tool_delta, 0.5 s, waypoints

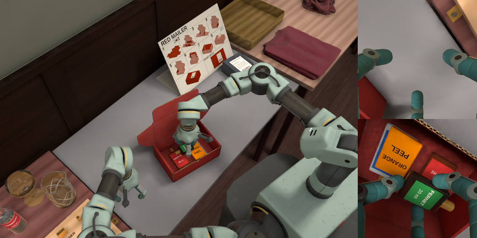R 32 1091 663, 0 100 0, -84 0 -54, 41, tips 0 -27 146, 26 15 146, -25 14 146. L -182 1051 449, 0 100 0, -79 0 -62, 72, tips 0 44 147, 38 -22 147, -38 -22 147. Base. Camera 1185, 0 81 59, 100 0 0

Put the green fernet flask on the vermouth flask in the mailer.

R496533552500500500485t500511496i483492493m517492493 L500500500500500500501t500500500i500500500m500500500 B500500500
